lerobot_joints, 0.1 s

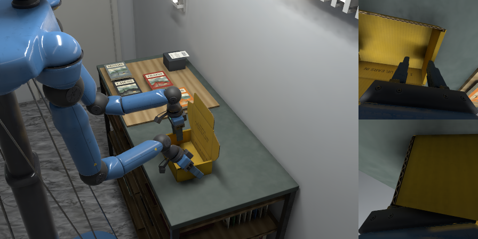R joints -22 1 86 -31 -58 26, 551 -129 30, 63 -22 -75, 0 96 -28, 43. L joints -18 18 85 -3 -96 16, 542 79 85, 11 1 -99, 2 100 2, 44. Torso joints 845. Base. Camera 30 -1215 1189, 30 75 -59, 93 -37 1
{"right_j1.pos": -22.0, "right_j2.pos": 1.4, "right_j3.pos": 86.0, "right_j4.pos": -31.0, "right_j5.pos": -58.0, "right_j6.pos": 25.7, "right_grip.pos": 46, "left_j1.pos": -17.6, "left_j2.pos": 17.5, "left_j3.pos": 84.6, "left_j4.pos": -2.6, "left_j5.pos": -96.4, "left_j6.pos": 16.0, "left_grip.pos": 47, "t1.pos": 845.1, "forward.pos": 0.0, "left.pos": 0.0, "turn_left.pos": 0.0}

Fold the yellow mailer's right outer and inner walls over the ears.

{"right_j1.pos": -22.1, "right_j2.pos": 4.0, "right_j3.pos": 86.7, "right_j4.pos": -28.0, "right_j5.pos": -65.5, "right_j6.pos": 24.1, "right_grip.pos": 46, "left_j1.pos": -17.0, "left_j2.pos": 17.8, "left_j3.pos": 84.2, "left_j4.pos": -1.6, "left_j5.pos": -96.5, "left_j6.pos": 15.7, "left_grip.pos": 46, "t1.pos": 843.9, "forward.pos": 0.0, "left.pos": 0.0, "turn_left.pos": 0.0}
